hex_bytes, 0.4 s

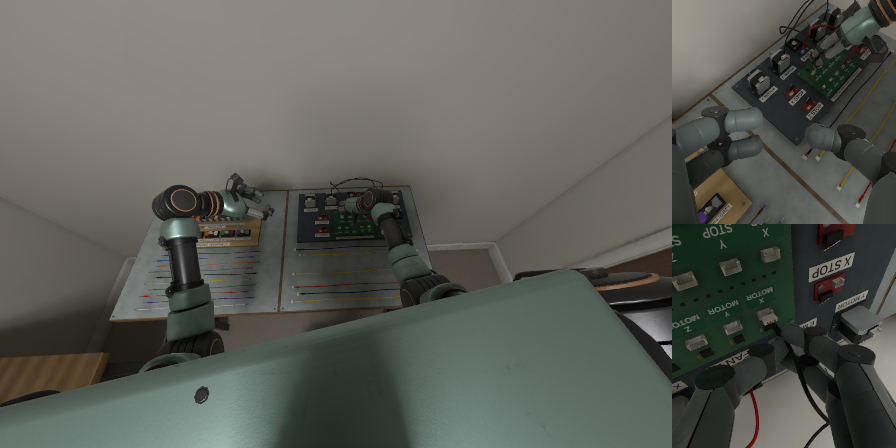R 31 743 502, -42 82 39, -89 -45 0, 0, tips 0 -5 147, 12 6 148, -12 2 148. L -209 544 396, 55 67 51, 68 0 -73, 30, tips 0 24 130, 12 -23 131, -12 -23 130. Base. Camera 812, 0 86 51, 100 0 0

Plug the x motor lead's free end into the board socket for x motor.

8187F381B800800800FF6800800800800800800800800800800800800800800800C38800800800800800800800800800800800800
